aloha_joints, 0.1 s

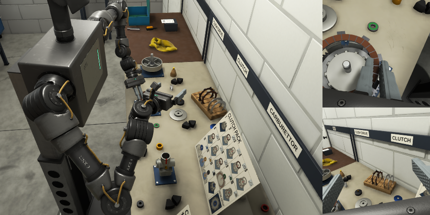R joints 36 24 -38 139 -42 -36 -116, 439 27 438, 45 89 -7, 89 -44 15, 110. L joints 15 87 -94 122 18 4 -144, 248 364 106, 44 -60 -67, -80 -60 1, 11. Torso joints 929. Base. Camera 483 -863 1105, -7 75 -65, 99 11 3
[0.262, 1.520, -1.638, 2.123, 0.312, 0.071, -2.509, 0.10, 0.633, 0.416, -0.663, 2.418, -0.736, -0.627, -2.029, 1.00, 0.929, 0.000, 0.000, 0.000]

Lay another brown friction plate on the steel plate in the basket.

[0.248, 1.484, -1.645, 2.083, 0.329, 0.083, -2.532, 0.05, 0.632, 0.416, -0.663, 2.418, -0.736, -0.626, -2.030, 1.00, 0.929, 0.000, 0.000, 0.000]
